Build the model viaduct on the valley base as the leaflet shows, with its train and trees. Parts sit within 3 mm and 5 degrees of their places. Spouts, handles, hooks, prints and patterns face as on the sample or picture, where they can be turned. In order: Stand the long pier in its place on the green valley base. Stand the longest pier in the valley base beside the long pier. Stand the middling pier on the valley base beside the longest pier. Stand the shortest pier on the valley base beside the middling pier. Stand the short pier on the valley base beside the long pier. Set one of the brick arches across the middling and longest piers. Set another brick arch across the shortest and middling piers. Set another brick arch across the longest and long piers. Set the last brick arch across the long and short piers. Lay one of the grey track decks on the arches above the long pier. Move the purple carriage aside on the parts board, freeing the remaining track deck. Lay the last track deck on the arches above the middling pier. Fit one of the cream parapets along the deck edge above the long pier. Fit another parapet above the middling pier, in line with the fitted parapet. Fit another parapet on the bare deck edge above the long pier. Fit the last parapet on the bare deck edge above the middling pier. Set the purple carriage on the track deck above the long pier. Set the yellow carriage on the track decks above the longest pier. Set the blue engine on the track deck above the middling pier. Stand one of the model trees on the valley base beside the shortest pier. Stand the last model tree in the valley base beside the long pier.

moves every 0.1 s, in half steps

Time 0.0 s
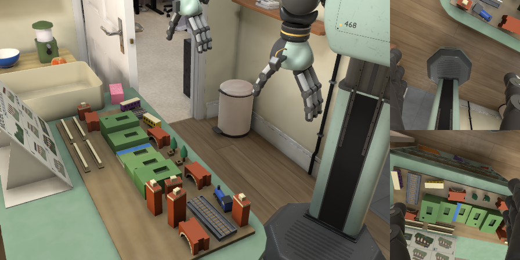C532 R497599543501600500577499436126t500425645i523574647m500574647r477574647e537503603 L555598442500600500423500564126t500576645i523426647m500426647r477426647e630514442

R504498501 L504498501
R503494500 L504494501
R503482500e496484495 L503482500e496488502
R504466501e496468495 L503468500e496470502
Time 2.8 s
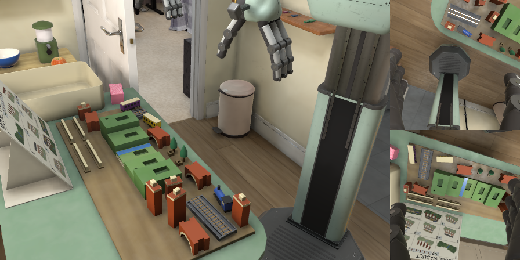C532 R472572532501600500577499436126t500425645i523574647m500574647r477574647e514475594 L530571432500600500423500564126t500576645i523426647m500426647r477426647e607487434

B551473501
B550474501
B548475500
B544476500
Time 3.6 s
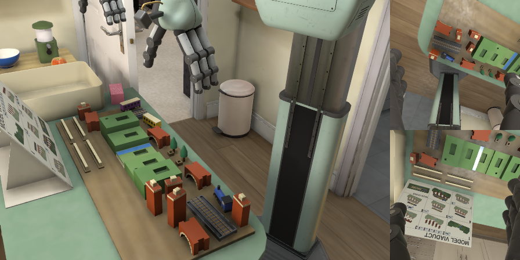C532 R435572517502600500577499436126t500425645i523574647m500574647r477574647e477475579 L494571417500600500423500564126t500576645i523426647m500426647r477426647e571486418

hold
hold
hold
hold
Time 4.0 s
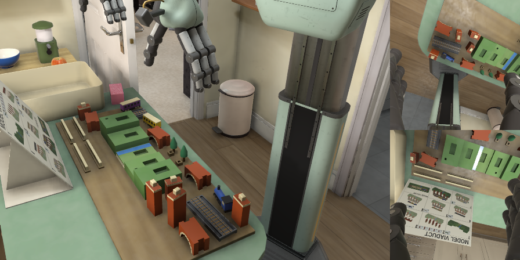C532 R437571518501600500577499436126t500425645i523574647m500574647r477574647e476475579 L495570418499600500423500564126t500576645i523426647m500426647r477426647e569486417

hold
hold
hold
hold
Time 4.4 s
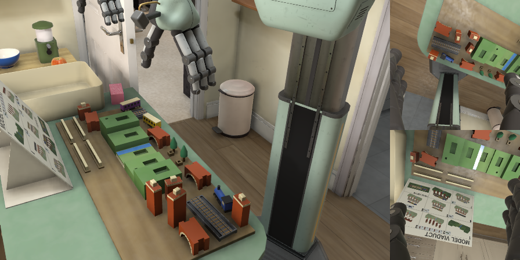C532 R435572517501600500577499436126t500425645i523574647m500574647r477574647e475475578 L493571417500600500423500564126t500576645i523426647m500426647r477426647e568487418

hold
hold
L511498496
L518500486e510492497
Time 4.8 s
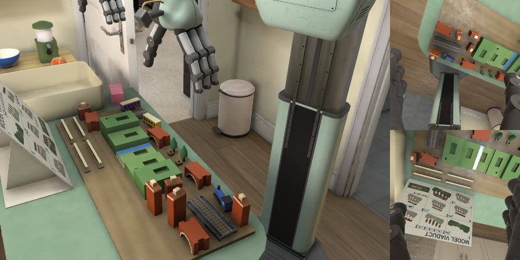C532 R436572518501600500577499436126t500425645i523574647m500574647r477574647e475475578 L495570417500600500423500564126t500576645i523426647m500426647r477426647e569486417

L533500473e526484489
L548498461e538486476
L565498449e551490463
L576496440
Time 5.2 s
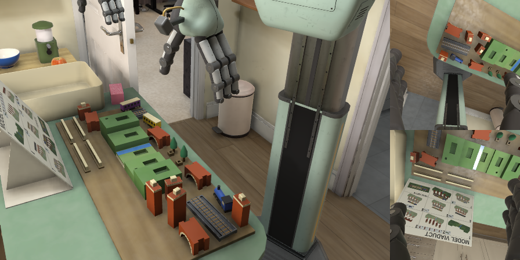C532 R436572517501600500577499436126t500425645i523574647m500574647r477574647e475475578 L505570407500600500423500564126t500576645i523426647m500426647r477426647e578483412

L584498433
L585500432
L582498432
L582498432
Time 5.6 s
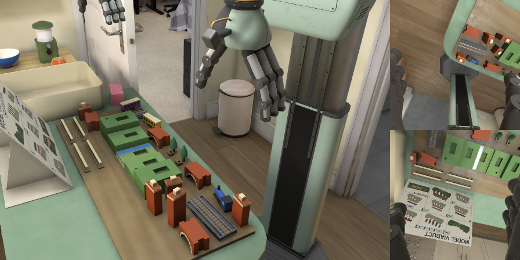C532 R436572517501600500577499436126t500425645i523574647m500574647r477574647e475475578 L523570392499600500423500564126t500576645i523426647m500426647r477426647e595482403

L582498432
L581498434
L575498439
L566498447
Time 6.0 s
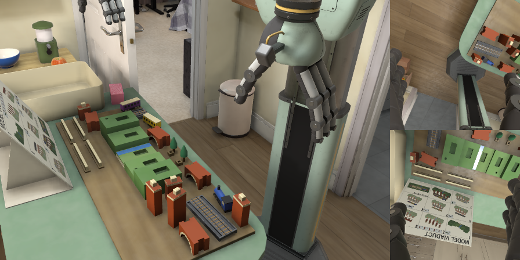C532 R436572517501600500577499436126t500425645i523574647m500574647r477574647e475475578 L539571378500600500423500564126t500576645i523426647m500426647r477426647e609482398

L554498459
L542498469
L529498479e512496501
L517498488
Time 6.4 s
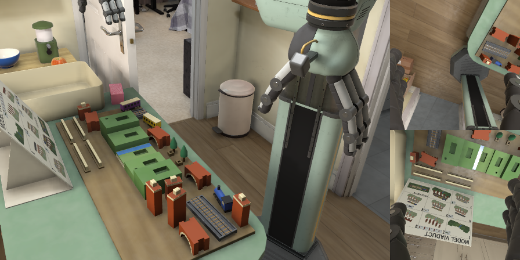C532 R436572517501600500577499436126t500425645i523574647m500574647r477574647e475475578 L547570372500600500423500564126t500576645i523426647m500426647r477426647e616483397

L508498496
hold
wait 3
L506498502
hold
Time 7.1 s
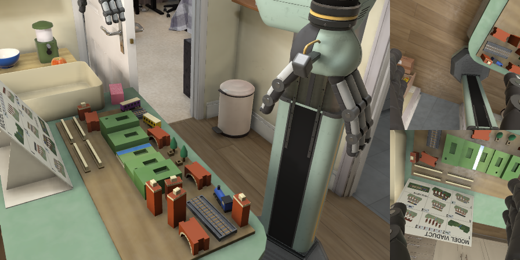C532 R436572517501600500577499436126t500425645i523574647m500574647r477574647e475475578 L548570371500600500423500564126t500576645i523426647m500426647r477426647e617482397

hold
hold
hold
R500500503
R500504507496502499500
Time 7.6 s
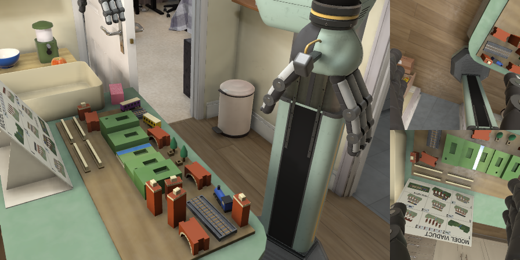C532 R436572518501600500577499436126t500425645i523574647m500574647r477574647e475475578 L548570371500600500423500564126t500576645i523426647m500426647r477426647e617482397

R497506510494502498500
R495510514491502498500
R492514517490504497500
R492522517488504496500
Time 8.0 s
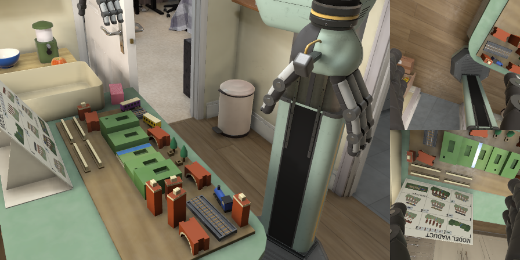C532 R434574520503600494575494434126t500425645i523574647m500574647r477574647e475480584 L548570371500600500423500564126t500576645i523426647m500426647r477426647e617482397

R492528517485504496500
R493534515484504495500
R496540512482502494500
R501548506480502493500
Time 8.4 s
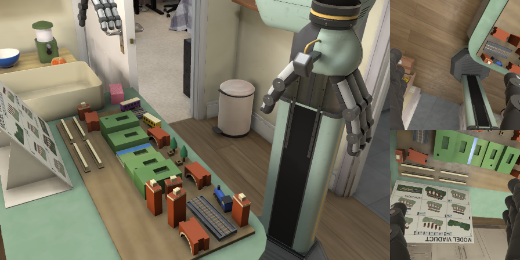C532 R432582522507598482573482434126t500425645i523574647m500574647r477574647e474490593 L548570372500600500423500564126t500576645i523426647m500426647r477426647e617482397

R505556496479500491500e486570535
R508562486478498493500e484580533
R515566474476496492500e482586524
R523570460476492492500e477592513
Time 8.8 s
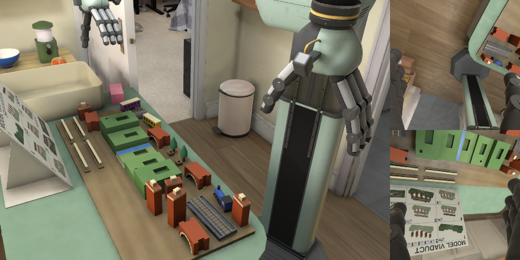C532 R434596519514593465572467439126t500425645i523574647m500574647r477574647e471506600 L548570372500600500423500564126t500576645i523426647m500426647r477426647e617482397

R530570445476488492500e473594499
R538570431478486493500e470594490
R546568417478484493500e468594476
R553562405479480494500
